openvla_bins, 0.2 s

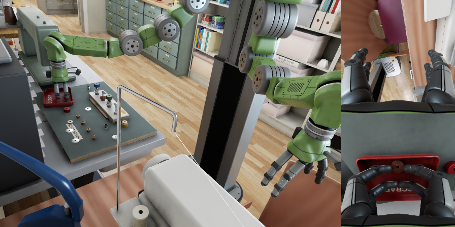R -500 -75 1161, -12 85 52, 38 52 -77, 21, tips 19 -19 131, 18 18 132, -18 8 127, -18 -8 127. L 312 172 643, -12 85 52, -92 11 -38, 126, tips 18 74 147, 18 -74 147, -18 -74 147, -18 74 147. Base. Camera 625, 12 -85 -52

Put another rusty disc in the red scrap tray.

128 128 128 128 128 128 44 128 123 130 128 135 130 128 129 127 128 127 127 128 128 128 128 128 128 255 128 128 128 128 128 128 128 128 128 128 128 128 128 128 128
